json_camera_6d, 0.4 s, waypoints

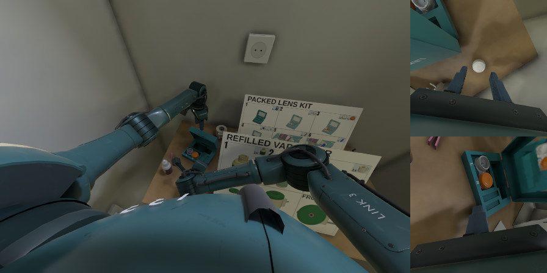R -22 138 616, 13 -5 99, 47 -88 -11, 0. L -31 -61 749, 0 65 76, -42 -69 59, 48. Base. Head 17 49. Camera 578, 0 -66 -75
{"right": {"position": [-0.022, 0.138, 0.616], "rotation": [-0.873, -0.479, 0.095, 0.469, -0.877, -0.107], "gripper": 0.000}, "left": {"position": [-0.031, -0.061, 0.749], "rotation": [-0.905, 0.325, -0.274, -0.425, -0.687, 0.589], "gripper": 0.048}, "base": [0.000, 0.000, 0.000], "head": [0.297, 0.854]}

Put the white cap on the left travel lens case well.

{"right": {"position": [-0.022, 0.138, 0.616], "rotation": [-0.873, -0.479, 0.095, 0.469, -0.877, -0.107], "gripper": 0.000}, "left": {"position": [-0.032, -0.039, 0.776], "rotation": [-0.906, 0.324, -0.274, -0.424, -0.688, 0.589], "gripper": 0.048}, "base": [0.000, 0.000, 0.000], "head": [0.296, 0.853]}
